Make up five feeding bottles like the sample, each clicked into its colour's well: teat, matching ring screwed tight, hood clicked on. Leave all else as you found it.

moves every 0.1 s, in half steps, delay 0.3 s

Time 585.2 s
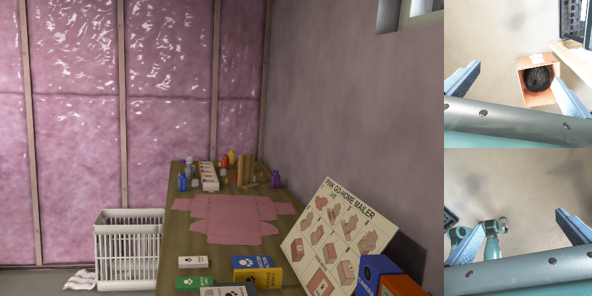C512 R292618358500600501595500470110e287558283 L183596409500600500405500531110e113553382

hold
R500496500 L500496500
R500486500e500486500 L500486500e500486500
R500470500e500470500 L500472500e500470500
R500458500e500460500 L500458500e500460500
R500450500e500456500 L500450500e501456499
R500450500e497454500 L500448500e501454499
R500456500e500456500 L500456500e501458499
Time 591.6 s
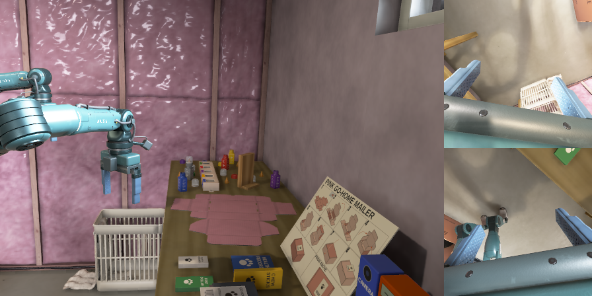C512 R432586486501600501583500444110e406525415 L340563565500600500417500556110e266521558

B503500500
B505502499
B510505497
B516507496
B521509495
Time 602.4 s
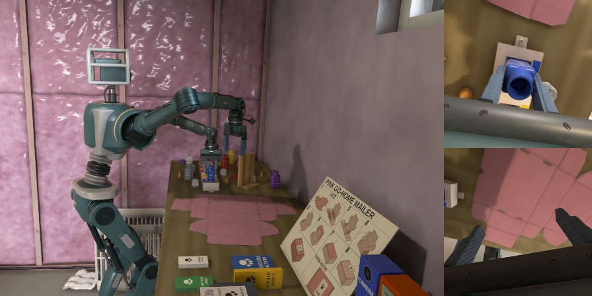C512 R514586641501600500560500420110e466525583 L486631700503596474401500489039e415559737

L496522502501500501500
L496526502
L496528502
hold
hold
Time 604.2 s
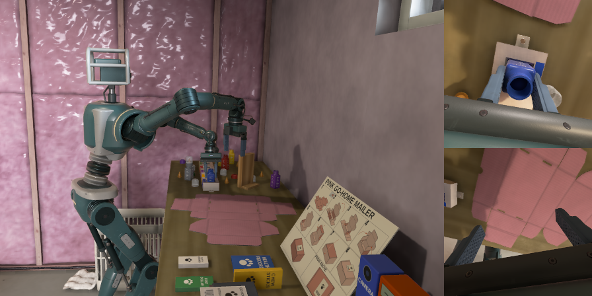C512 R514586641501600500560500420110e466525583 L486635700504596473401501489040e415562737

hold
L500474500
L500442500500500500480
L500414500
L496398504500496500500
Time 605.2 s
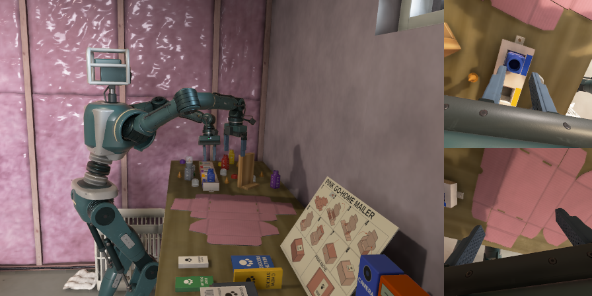C512 R514586641501600500560500420110e466525583 L482611704507597475403501476037e411546742

L416488578499416501500e411418536
L413488578499416501500
L412488580499416501500e413444524
L412498580499418504500e417478538
L419516575499422504500e429508549
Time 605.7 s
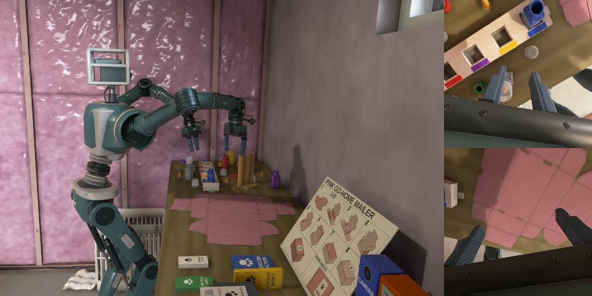C512 R514586641501600500560500420110e466525583 L460604725524596486447501415037e388522761

L446556551500446503500e467546554
L474596525501474501500e506582554
L492614512501490501500e525602547
L499610504e526604537
L500588500e521578522
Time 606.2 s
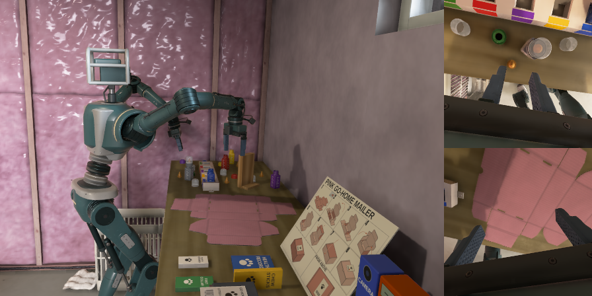C512 R514585641501600500560500420110e466525583 L441611743526596501508499400037e368519772

L500560500e512552511
L500530500
hold
hold
hold
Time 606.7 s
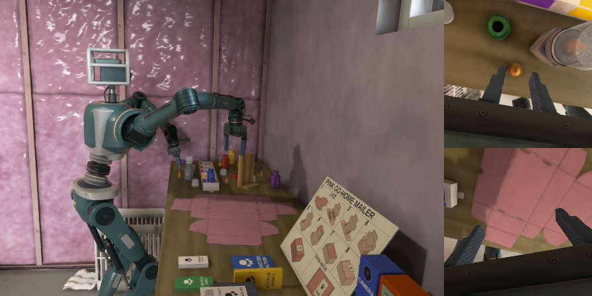C512 R514586641501600500560500420110e466525583 L440635743526597502510499401037e374542781

L500516500
L499532501
L499540501e506536505
L500538500e500544508
L499530501e502534504
L499522501e500518503
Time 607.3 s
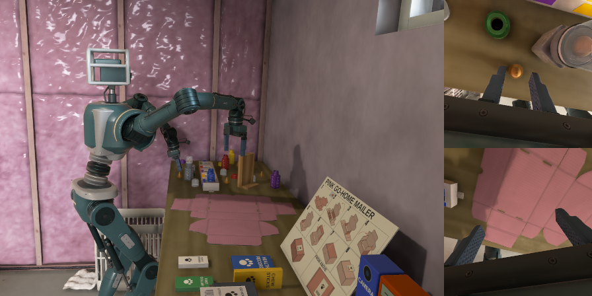C512 R514586641501600500560500420110e466525583 L440639743526596502510499401037e375545781

L500510500500500500500
hold
hold
L500500500500500500477
hold
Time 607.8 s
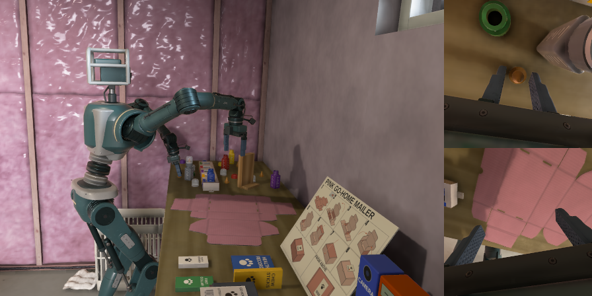C512 R514585641501600500560500420110e466525583 L440646744526597502510499401037e375553782

hold
hold
hold
hold
L500472500
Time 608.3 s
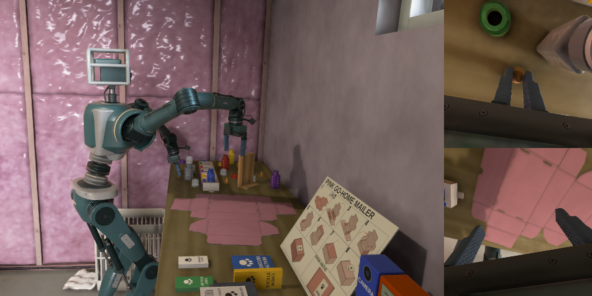C512 R514586641501600500560500420110e466525583 L440646744526597502510499401017e375553782

L501442499
L501412499
L499394499
L500382500e469436496
L504384496e473436491
L522396479499500501500
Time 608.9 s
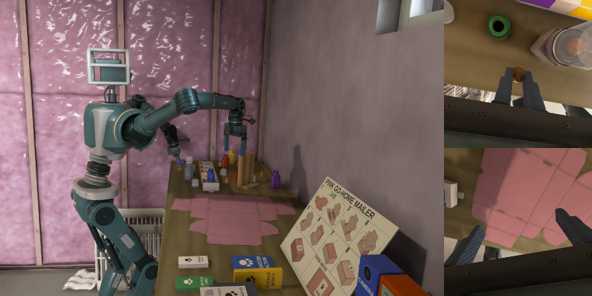C512 R514586641501600500560500420110e466525583 L440631743526596502510500401016e372546783

L543418461
L568460440
L584498425
L589518419
L588522420e594514429
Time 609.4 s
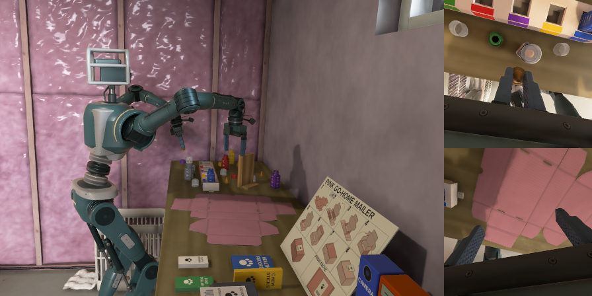C512 R514586641501600500560500420110e466525583 L447604738526597502510499401016e370532779

L588524420500500497500
L588524420
L587526422
L581526428
L558530450
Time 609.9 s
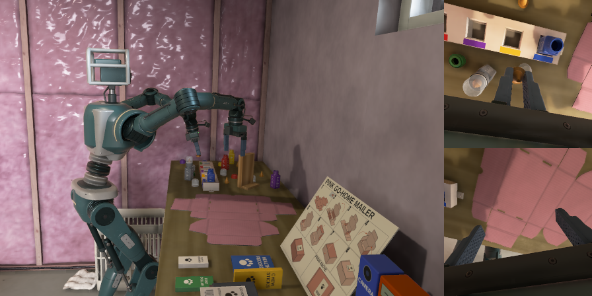C512 R514586641501600500560500420110e466525583 L471608715525597502510499401016e396535760

L531534474
L512522492
L504508498
hold
hold
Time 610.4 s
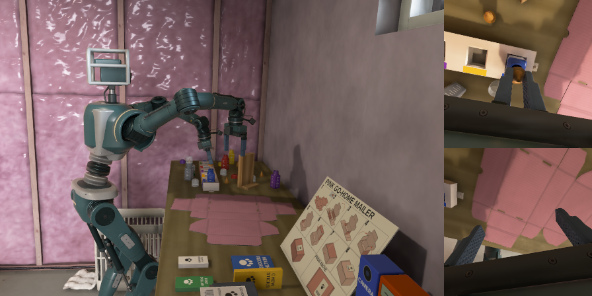C512 R514586641501600500560500420110e466525583 L486616700525597502510499401016e411545741

L500512503
L500524506500502500500
L502522504
L501514501
L499510499
L500510500
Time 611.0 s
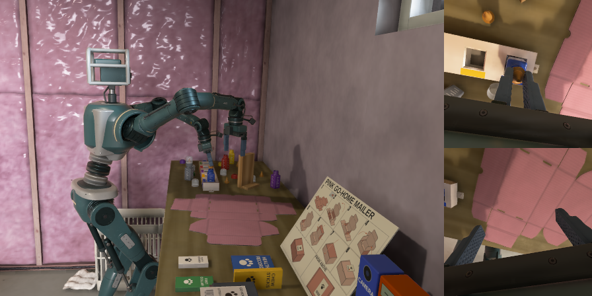C512 R514586641501600500560500420110e466525583 L486619701526597502509499400016e412547741

hold
hold
L500504500500500500520
hold
hold
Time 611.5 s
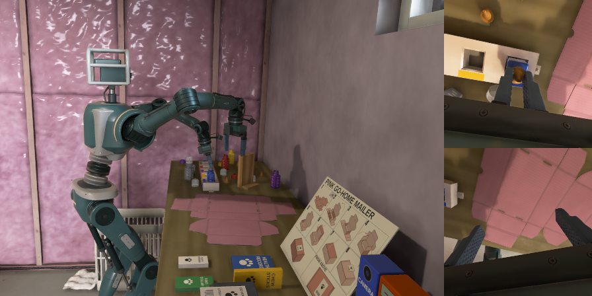C512 R514585641501600500560500420110e466525583 L487621701526597501509499400016e412548741

hold
hold
hold
hold
hold
L500470500
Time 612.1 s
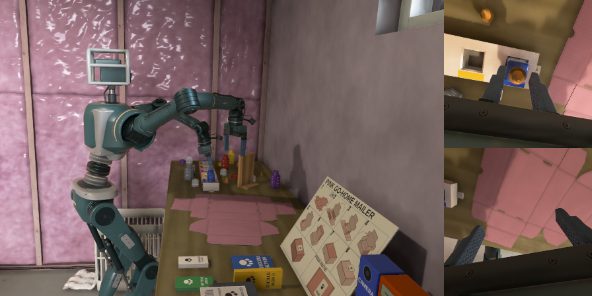C512 R514586641501600500560500420110e466525583 L487622701526597501509499400036e412548741

L493444496500500503500
L455446478500500518500
L422464461498500536500
L420482460498500536500
L436496469497500527500
L465500485499500516500
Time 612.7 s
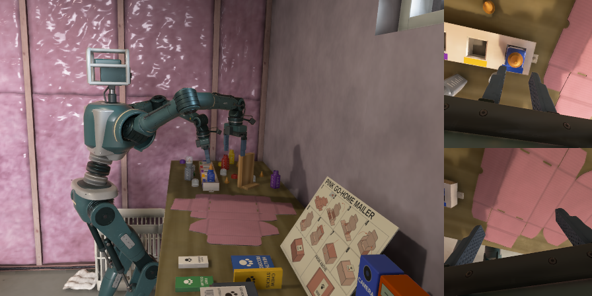C512 R514586641501600500560500420110e466525583 L480612698517599501509500400036e411544741

hold
L499500499499500501500
hold
B500500499
B503499493
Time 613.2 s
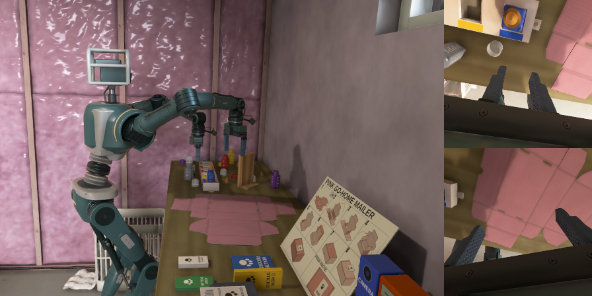C512 R514586641501600500560500420110e466525583 L469611693500600500509500400036e411542739

B508497481
L503502500 B514495466
B519493453
B523492444
B526491436
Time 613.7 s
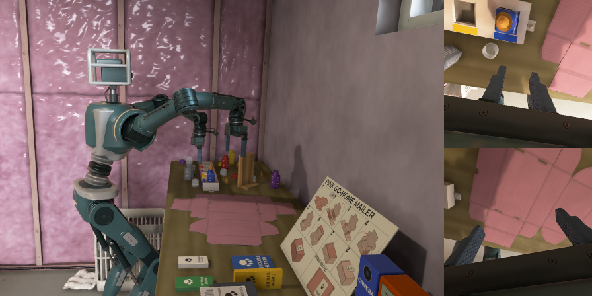C512 R515585636501600500556500417110e466525581 L472611689500600500505500400036e415542739

B528489430
B529489428
B529489429
B527489432
B524490438
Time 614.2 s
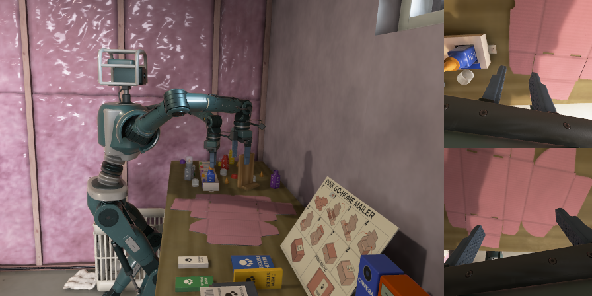C512 R520585604501600500535500406110e459525563 L491611666500600500481500402036e445542729

B521492447
B517494457
B512496469
B507498483
hold
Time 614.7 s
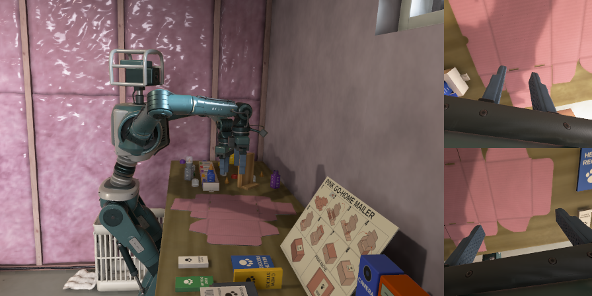C512 R517586571501600500512500401110e447525546 L503611639500600500458500409036e475542710

hold
hold
L500500500
hold
hold
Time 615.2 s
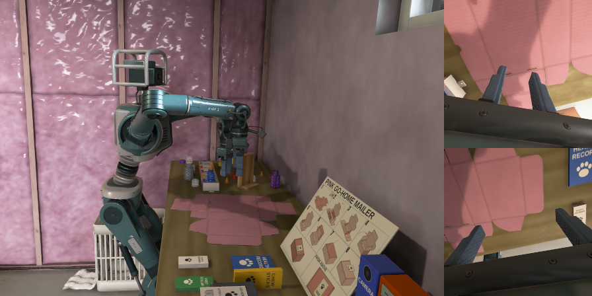C512 R515585566501600500508500400110e444525542 L505611634500600500455500411036e481542704

L500504530500494500500
L502508561500488500521
L502510588500484500500
L498512603500480500500
L497514613500476500500
L499516618500476500500
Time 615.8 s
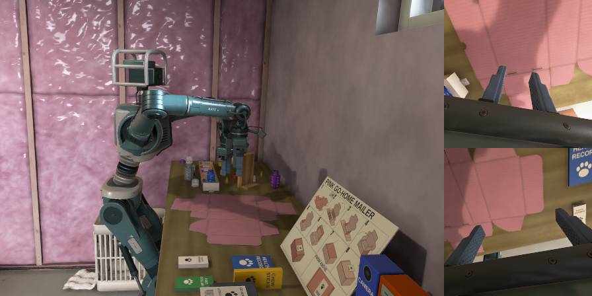C512 R515586566501600500508500400110e444525542 L505612640500600500459500409041e482541711

L499516620501476501500
L496516621501476501500
L495516619500476500500e461496597
L493516621500476500500e454498593
L492514619501476501500e448502590
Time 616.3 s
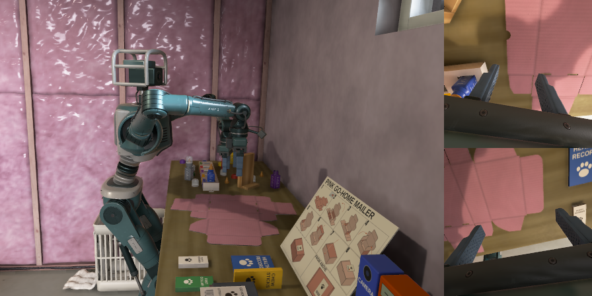C512 R515586566501600500508500400110e444525542 L505616672500600500479500402057e479539740

L492516619501476501500
L489516620501476501500
L486516620500478500500
L486514620500478500500
L485516618501476501500
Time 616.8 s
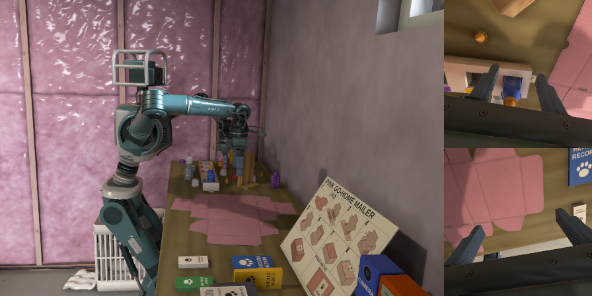C512 R515586566501600500508500400110e444525542 L503620705500600500503500400057e465540766

L482516618501476501500
L479516619500476500500
L475516617500476500500
L473516616501476501500e421544537
L470514616501476501500
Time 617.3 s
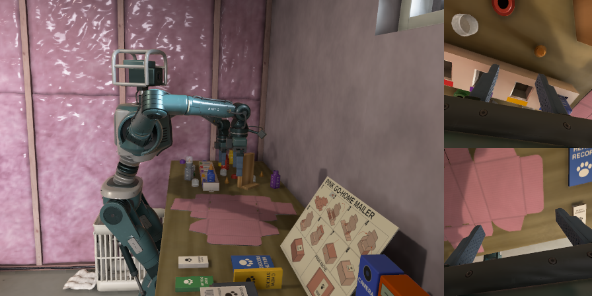C512 R515586566501600500508500400110e444525542 L499624739500600499525499403057e445547786

L466516615501476501500
L462516611501476499500
L458516613501476499500
L456516611501476501500
L456516611501476501500
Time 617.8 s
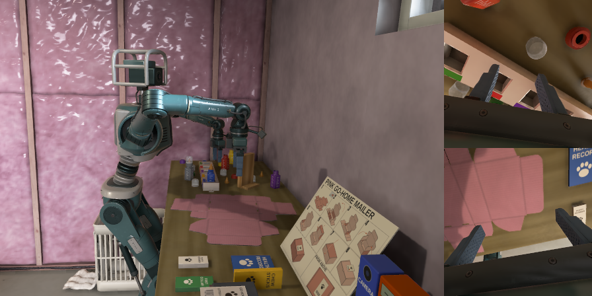C512 R515586566501600500508500400110e444525542 L492629771500600499547500412057e422557795

L456514611500478500500
L455514610500478500500
L457516607500476500500
L461520600500478500500
L470526575503484500500
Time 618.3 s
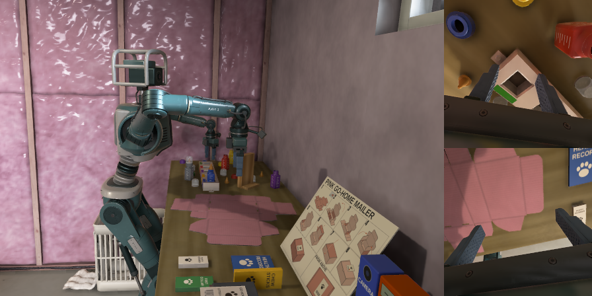C512 R515586566501600500508500400110e444525542 L480633803500600499566500425057e406562797

L483528546503490500500
L493518520
L499506504
hold
hold
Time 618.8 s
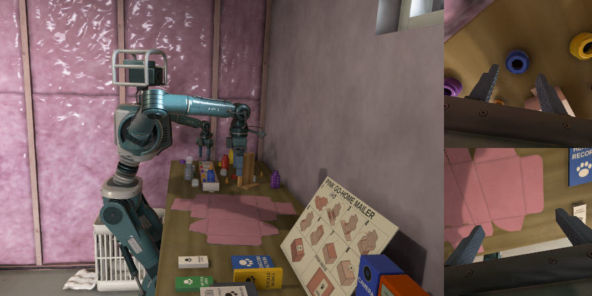C512 R515586566501600500508500400110e444525542 L471639826500600500578500437057e404563797

L504516501
L507530501500502500500
L506528500
L503518500
L500516500
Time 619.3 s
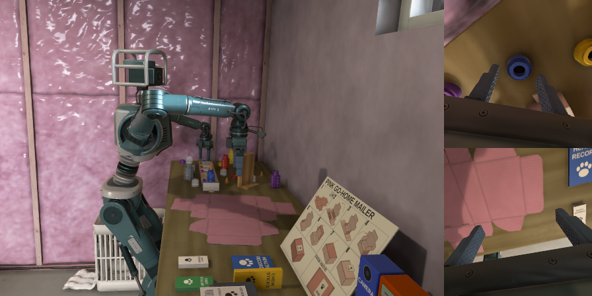C512 R515586566501600500508500400110e444525542 L471642827500600500578500437057e406563797

L500516500
L500510500
hold
L500500500
L500500500501500501474
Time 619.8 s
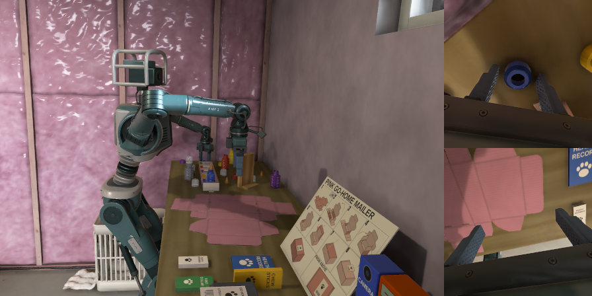C512 R515586566501600500508500400110e444525542 L472648827500600500577500437057e409563797

hold
L500500500500500500500
hold
L500500500
hold
hold
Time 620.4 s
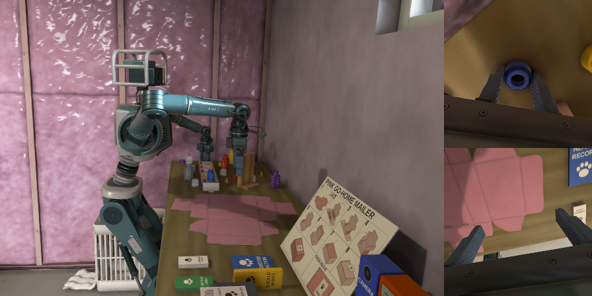C512 R515586566501600500508500400110e444525542 L472648827500600500577500437040e409563797

L500500500500500500490
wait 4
L500474500
L501450493
L504440460500496500500
L509442427500490500500
L514454404500488500500
L513468393499488501500
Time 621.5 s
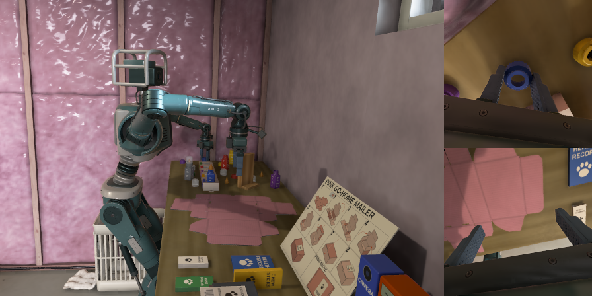C512 R515586566501600500508500400110e444525542 L472640825500600500578500437039e406563797

L513476387497486500500
L513476387497486500500
L513476387499486501500
L514476386499486501500
L516476387497488500500
